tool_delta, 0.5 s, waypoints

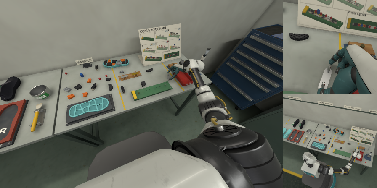R 252 565 594, -45 89 -6, -12 0 99, 42, tips 15 6 124, 16 83 126, 6 44 74, -10 40 66, -22 39 60. Base. Camera 601, 1 82 57, 100 -1 0

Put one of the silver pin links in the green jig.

R497499505500500500487t500510500i500492500m500500500r500500500l500500500 B500500500
